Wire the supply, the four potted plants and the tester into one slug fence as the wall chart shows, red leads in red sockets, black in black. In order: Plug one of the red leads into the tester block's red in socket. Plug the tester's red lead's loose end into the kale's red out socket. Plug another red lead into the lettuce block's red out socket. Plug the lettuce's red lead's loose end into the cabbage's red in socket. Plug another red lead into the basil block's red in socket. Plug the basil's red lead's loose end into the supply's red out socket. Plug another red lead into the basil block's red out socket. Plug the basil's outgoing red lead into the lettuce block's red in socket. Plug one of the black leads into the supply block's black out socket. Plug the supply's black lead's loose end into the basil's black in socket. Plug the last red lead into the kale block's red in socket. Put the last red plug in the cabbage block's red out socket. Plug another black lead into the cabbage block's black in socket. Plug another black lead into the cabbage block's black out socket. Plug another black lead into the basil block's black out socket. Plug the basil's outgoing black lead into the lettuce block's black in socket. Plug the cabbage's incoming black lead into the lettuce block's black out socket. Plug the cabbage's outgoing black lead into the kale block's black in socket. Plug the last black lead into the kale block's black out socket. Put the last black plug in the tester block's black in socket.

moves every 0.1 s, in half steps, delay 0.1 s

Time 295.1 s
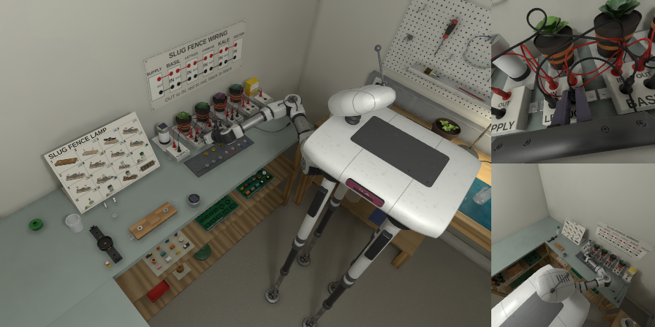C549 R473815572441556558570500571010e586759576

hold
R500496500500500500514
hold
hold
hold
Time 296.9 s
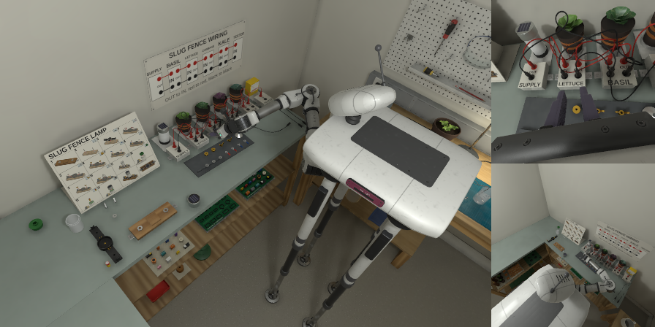C549 R490795557441572537553500585024e605740574

R575482526487470477500
R575494538489470477500
R575502544491472475500
R573504546493472475500
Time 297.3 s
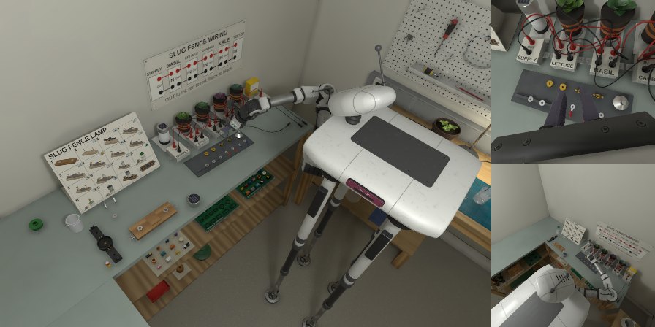C549 R505791561448584519534500594024e623737571

R573506546493472475500
R573508546495472474500
R573508546497470472500
R571506545499470472500
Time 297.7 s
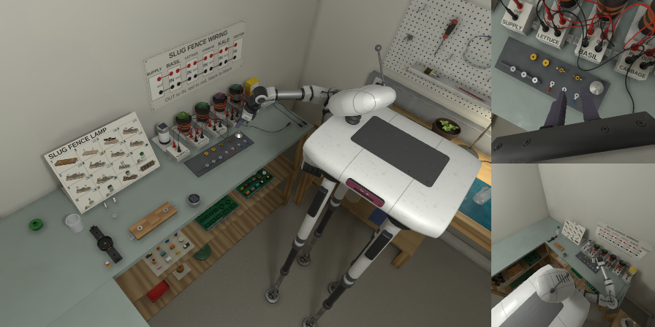C549 R521792571462592505514500599024e633740569

R573506544499472474500
R573508546501472474500
R573508546503472474500
R573506544505472473500
